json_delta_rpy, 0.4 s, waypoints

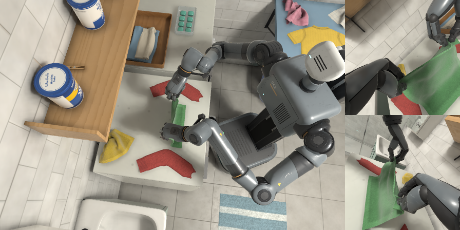R 518 -224 1040, 8 4 -100, 89 46 9, 0, tips 20 42 122, 25 59 125, 6 56 124, -13 51 121. L 606 -59 1037, 8 -6 -100, -79 61 -9, 0, tips 17 -44 121, 24 -57 124, 6 -57 123, -13 -53 121. Base. Camera 692 213 2095, -11 -31 -94, -94 34 0

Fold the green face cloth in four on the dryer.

{"right": {"position": {"x": 24.2, "y": -13.3, "z": -20.3}, "rotation": {"roll": -0.4, "pitch": 0.7, "yaw": -0.4}, "thumb": {"thumb_x": 0.6, "thumb_y": 23.5, "thumb_z": -11.5}, "index": {"index_x": -1.9, "index_y": -18.6, "index_z": -7.5}, "middle": {"middle_x": 0.0, "middle_y": -7.1, "middle_z": -3.6}, "ring": {"ring_x": -0.1, "ring_y": -0.1, "ring_z": 0.0}}, "left": {"position": {"x": 23.6, "y": -12.6, "z": -20.2}, "rotation": {"roll": 0.7, "pitch": 0.9, "yaw": 0.0}, "thumb": {"thumb_x": 4.1, "thumb_y": -23.1, "thumb_z": -11.6}, "index": {"index_x": -1.0, "index_y": 16.8, "index_z": -7.1}, "middle": {"middle_x": 0.0, "middle_y": 6.7, "middle_z": -3.0}, "ring": {"ring_x": -0.1, "ring_y": -0.6, "ring_z": 0.0}}}
